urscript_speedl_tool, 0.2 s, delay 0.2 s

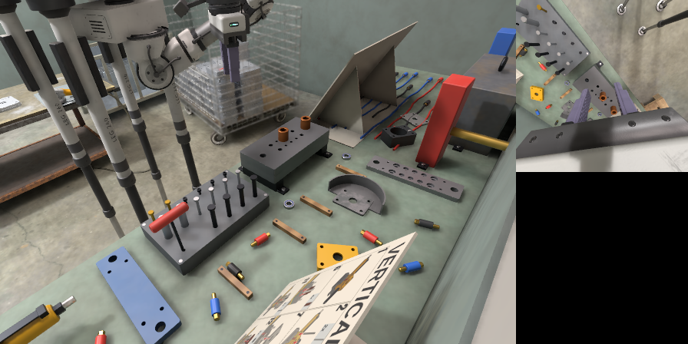R -71 223 647, 0 100 0, -35 0 94, 44. Base. Camera 1343, -3 62 78, 100 5 0

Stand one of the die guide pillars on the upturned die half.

speedl(in_tool([-0.139, -0.018, 0.022, 0.04, 0.00, -0.71]), a=5)
rq_move(154)
set_base([0.000, 0.000, 0.00])
